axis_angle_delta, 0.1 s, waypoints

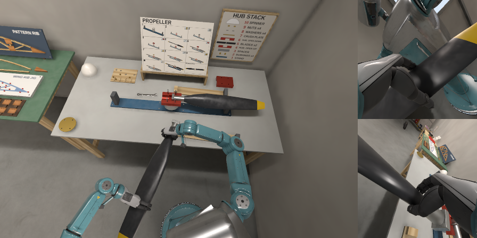R 571 -180 221, 0 0 -100, 81 58 0, 42, tips 15 21 124, 20 79 125, 4 76 125. L 342 144 220, -25 -18 -95, 77 56 -31, 96, tips 15 11 123, 22 -102 125, 4 -98 126. Base. Camera 234 26 1199, 37 -29 -88, -55 -83 4

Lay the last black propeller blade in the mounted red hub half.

right position: -0.5 6.4 2.4; rotation: -0.02 0.04 -1.00 3.4; gripper: 2.7; thumb: 0.3 3.4 -1.1; index: 0.0 -2.5 -0.5; middle: 0.1 -1.5 -0.4
left position: 1.1 7.3 2.4; rotation: 0.76 0.49 0.44 2.9; gripper: 8.1; thumb: 0.4 -4.2 0.2; index: -0.1 2.6 0.4; middle: -0.1 1.5 0.0
base: 0.0 0.0 0.0
